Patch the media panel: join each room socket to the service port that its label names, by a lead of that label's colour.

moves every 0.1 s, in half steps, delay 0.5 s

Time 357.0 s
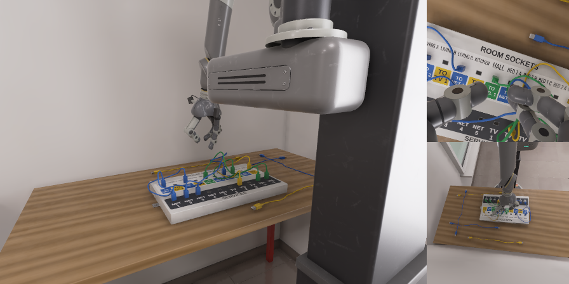C513 R489550481484596521574498568022t500476658i530624657m500522660r470526687e521391436

Rr500495497
Rr500495497
R503500500t500496504i500500501m500498499r500533504
R513494510502496499500t500490510i500498503m500489495r500606479
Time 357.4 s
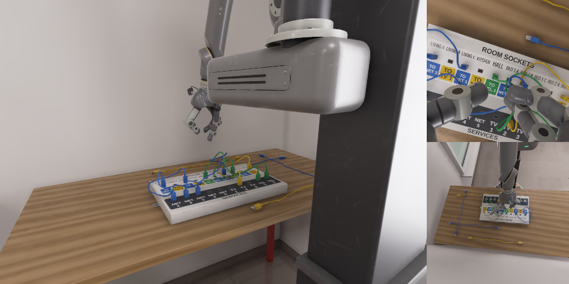C513 R489543481484596521574498568022t500476658i530624657m500522660r470519685e522387430

R528490524504490495500t500484506i500500501m500500501r500607474
R554492547506486488500t500494496m500503501
R576498566506484485500t500499493
R590504578507484482500t500502495m500503501
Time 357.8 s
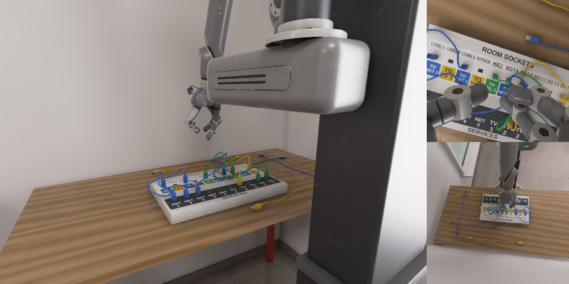C513 R489543481484596521573497568023t500475660i530625656m500521659r470529686e522387430

R597508580506484481500t500504500
R597510580505484479500t500505500
R597510580506484478500m500499500
R597510580506484478500t500508497i500497503m500489495r500497502
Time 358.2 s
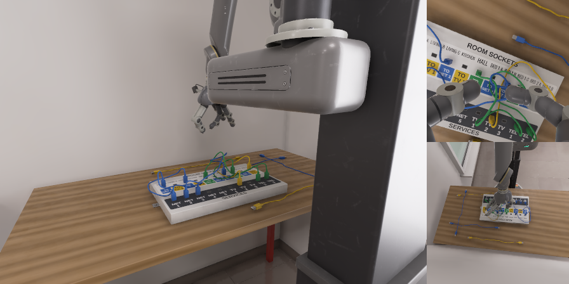C513 R503541493490597524565488575030t500468657i530624657m500521660r470624658e525387432

R595512579506482478500t500504500i500500499m500500499r500500499e515534536
R595516579505480476500t500504499i500499501m500496498r500499501
R595518579504478475500t500501501i500502498m500506502r500502498
R594518580501476472500t500500501m500504502
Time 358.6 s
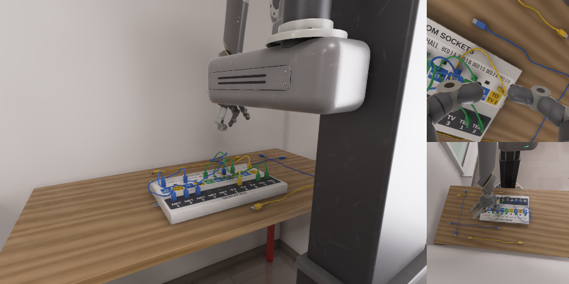C513 R522543509500596526554478581026t500472658i530624657m500522660r470625657e529392439

R593520578500474470500
R593524578500472470500
R594530577499470468500
R593534578497466465500
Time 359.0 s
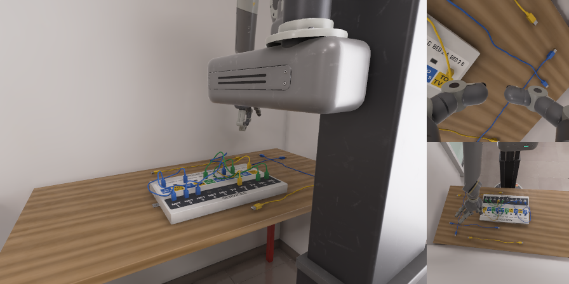C513 R543547526512595530536468588018t500476657i530624658m500518658r470624657e533401448

R590540575494464465500
R585552571492462466500
R582564567489460466500
R571582559488458467500
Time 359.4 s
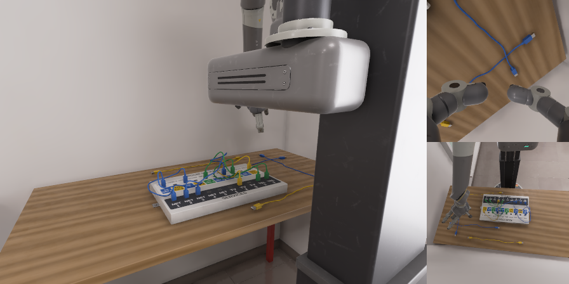C513 R567553545529590533504465594022t500476658i530625657m500521660r470624657e535414457

R557594547487460472500
R537600533489468481500
R520592517494478489500
R506570508499486496500
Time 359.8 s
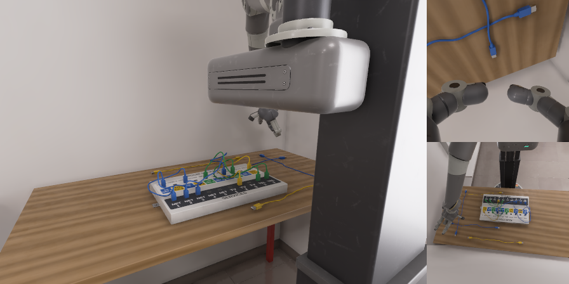C513 R587565561541584535469477592022t500476658i530625657m500521660r470624657e540435466

R498542504
R496518501501498502500
R497506500
hold
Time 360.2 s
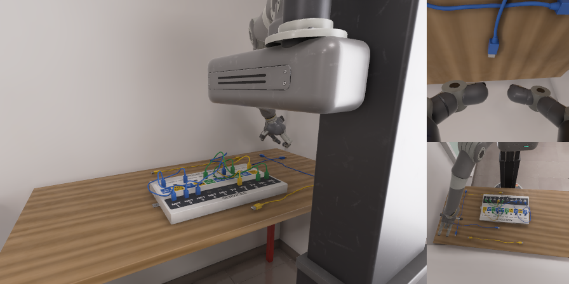C513 R595583567544582537449489585022t500476658i530625657m500521660r470624657e547460470

hold
R490510497500510500500
R485520496500520500500
R485526496500518500500
